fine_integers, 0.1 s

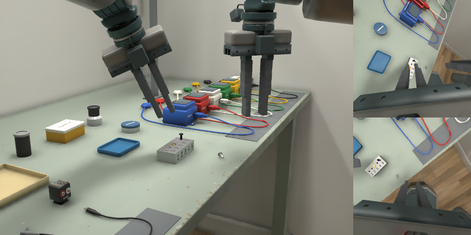R 549 73 821, -1 0 -100, -22 -98 0, 27. L 639 244 823, 4 -43 -90, -33 -86 40, 17. Camera -101 579 1041, 86 -42 -28, -44 -90 0
54910,7315,82138,31192,-3424,-155,2684,63879,24400,82313,26666,-4389,1580,1681

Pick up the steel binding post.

54923,12429,79127,31215,-3311,-8,2684,64040,24945,83788,24279,-7627,35,1681
